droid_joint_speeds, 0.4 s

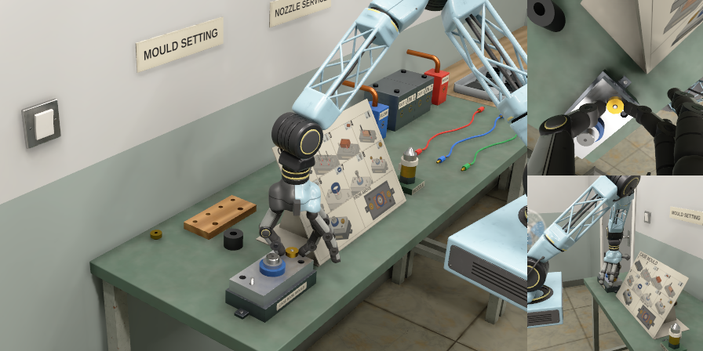R joints 3 44 58 119 -52 48 -144, 478 372 86, 0 0 -100, -64 -77 0, 28, tips 0 -27 175, 30 95 176, 0 24 177, -30 95 177. Torso joints 528. Base. Camera -574 1440 1023, 66 -61 -45, -67 -74 2

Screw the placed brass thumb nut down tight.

[0.01, 0.00, 0.00, 0.01, 0.00, 0.00, -0.01, 0.81, 0.000, 0.006, 0.003, 0.000, 0.074, -0.047, 0.000, 0.010, 0.003, 0.000, 0.075, -0.050, 0.000, 0.000, 0.000, 0.000]
